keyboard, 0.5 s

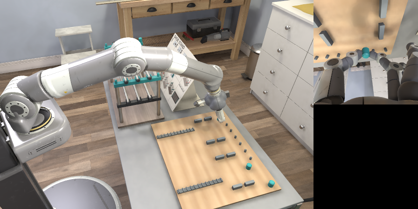R 300 829 887, 30 95 10, -11 -7 99, 15, tips 0 -20 175, 30 107 170, 0 18 177, -30 107 170. Base. Camera 900, -1 64 76, 100 1 0

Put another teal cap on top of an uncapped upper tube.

> a53 r99 w6 x14 thumb 0 2 -1 index 0 -6 4 middle 0 -3 -1 ring 0 -5 3
